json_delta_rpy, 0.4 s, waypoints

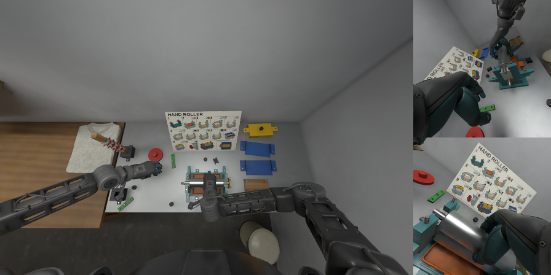R 259 -6 925, -1 -3 -100, 100 -2 -1, 43, tips 15 18 124, 24 75 125, 7 76 126, -10 42 56. L 300 268 996, 0 0 -100, -47 88 -1, 35, tips 15 -22 124, 21 -72 126, 4 -72 125, -12 -72 121. Base. Head 0 69. Camera 216 0 1723, 36 0 -93, 0 -100 0

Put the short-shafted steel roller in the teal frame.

{"right": {"position": {"x": -0.4, "y": -0.6, "z": -6.8}, "grip": 0.29, "thumb": {"thumb_x": 0.5, "thumb_y": 13.5, "thumb_z": -2.5}, "index": {"index_x": -0.5, "index_y": -6.5, "index_z": -0.5}, "middle": {"middle_x": -0.5, "middle_y": -7.0, "middle_z": -2.0}, "ring": {"ring_x": 0.0, "ring_y": 1.0, "ring_z": -0.5}}, "left": {"rotation": {"roll": 0.1, "pitch": 0.1, "yaw": -0.1}, "thumb": {"thumb_x": -0.1, "thumb_y": -0.1, "thumb_z": 0.0}, "index": {"index_x": 0.0, "index_y": -0.7, "index_z": 0.1}}}
